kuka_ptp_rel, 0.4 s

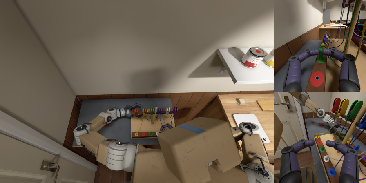R joints 68 28 -107 136 5 -33 150, 227 90 158, 14 95 -29, 99 -14 0, 28, tips 0 -23 130, 0 22 131. L joints 32 59 -65 88 -4 45 138, 422 208 71, 36 -93 -7, -93 -36 -1, 4, tips 0 11 128, 0 -9 129. Torso joints 504. Base. Camera -75 182 1012, 57 9 -82, 15 -99 0

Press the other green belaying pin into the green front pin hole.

R: PTP_REL {A1 0.09, A2 -0.03, A3 0.02, A4 -0.10, A5 -0.07, A6 0.08, A7 0.16}
R: GRIP(27.7)
L: PTP_REL {A1 -0.29, A2 -1.56, A3 -0.51, A4 -2.70, A5 -0.04, A6 1.30, A7 -1.15}
L: GRIP(0.0)
